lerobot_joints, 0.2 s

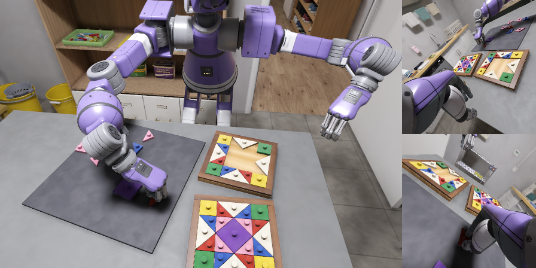R joints 111 23 -77 50 109 -70 -61, 644 -85 33, 0 0 -100, 15 99 0, 3, tips 15 31 125, 16 56 127, 7 44 74, -10 40 66. L joints 31 82 20 102 104 -78 -29, 446 404 150, 0 0 -100, -76 65 0, 25, tips 15 -27 124, 21 -67 125, 4 -67 125, -12 -67 122. Torso joints 366. Base. Camera 1040 86 638, -74 -8 -67, -11 99 1
{"right_j1.pos": 110.5, "right_j2.pos": 23.4, "right_j3.pos": -76.9, "right_j4.pos": 50.3, "right_j5.pos": 108.7, "right_j6.pos": -70.4, "right_j7.pos": -60.7, "right_grip.pos": 4, "right_thumb_x.pos": 15.0, "right_thumb_y.pos": 31.3, "right_thumb_z.pos": 124.6, "right_index_x.pos": 16.2, "right_index_y.pos": 55.6, "right_index_z.pos": 126.6, "right_middle_x.pos": 6.5, "right_middle_y.pos": 43.7, "right_middle_z.pos": 73.9, "right_ring_x.pos": -9.6, "right_ring_y.pos": 40.2, "right_ring_z.pos": 65.5, "left_j1.pos": 31.3, "left_j2.pos": 81.7, "left_j3.pos": 19.6, "left_j4.pos": 102.5, "left_j5.pos": 103.9, "left_j6.pos": -78.4, "left_j7.pos": -28.8, "left_grip.pos": 26, "left_thumb_x.pos": 15.0, "left_thumb_y.pos": -26.8, "left_thumb_z.pos": 124.5, "left_index_x.pos": 21.0, "left_index_y.pos": -66.9, "left_index_z.pos": 125.5, "left_middle_x.pos": 4.1, "left_middle_y.pos": -67.0, "left_middle_z.pos": 125.2, "left_ring_x.pos": -12.4, "left_ring_y.pos": -67.1, "left_ring_z.pos": 121.6, "t1.pos": 365.9, "forward.pos": 0.0, "left.pos": 0.0, "turn_left.pos": 0.0}

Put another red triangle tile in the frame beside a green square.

{"right_j1.pos": 110.5, "right_j2.pos": 23.3, "right_j3.pos": -77.0, "right_j4.pos": 50.2, "right_j5.pos": 108.6, "right_j6.pos": -70.5, "right_j7.pos": -60.8, "right_grip.pos": 0, "right_thumb_x.pos": 15.8, "right_thumb_y.pos": 40.4, "right_thumb_z.pos": 123.0, "right_index_x.pos": 16.9, "right_index_y.pos": 49.7, "right_index_z.pos": 123.9, "right_middle_x.pos": 6.5, "right_middle_y.pos": 43.7, "right_middle_z.pos": 71.5, "right_ring_x.pos": -9.6, "right_ring_y.pos": 40.2, "right_ring_z.pos": 62.5, "left_j1.pos": 31.3, "left_j2.pos": 81.8, "left_j3.pos": 19.5, "left_j4.pos": 102.4, "left_j5.pos": 104.0, "left_j6.pos": -78.3, "left_j7.pos": -28.8, "left_grip.pos": 26, "left_thumb_x.pos": 15.2, "left_thumb_y.pos": -26.8, "left_thumb_z.pos": 124.5, "left_index_x.pos": 20.9, "left_index_y.pos": -67.0, "left_index_z.pos": 124.6, "left_middle_x.pos": 4.1, "left_middle_y.pos": -66.5, "left_middle_z.pos": 125.4, "left_ring_x.pos": -12.5, "left_ring_y.pos": -67.0, "left_ring_z.pos": 121.7, "t1.pos": 365.8, "forward.pos": 0.0, "left.pos": 0.0, "turn_left.pos": 0.0}
